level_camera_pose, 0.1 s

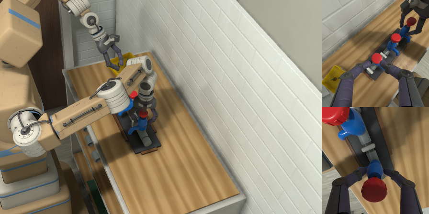R 60 1394 1176, 0 100 0, 100 0 0, 39, tips 0 -28 145, 0 27 146. L -56 1289 1389, 54 82 -21, -36 0 -93, 20, tips 0 18 146, 0 -18 147. Base. Camera 1512, 7 74 67, 100 -10 0
R515848544500600500600500500039t500500500i500500500 L486822597554582479464500407020t500500500i500500500 B500500500

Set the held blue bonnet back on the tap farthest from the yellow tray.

R515848544500600500593500537040
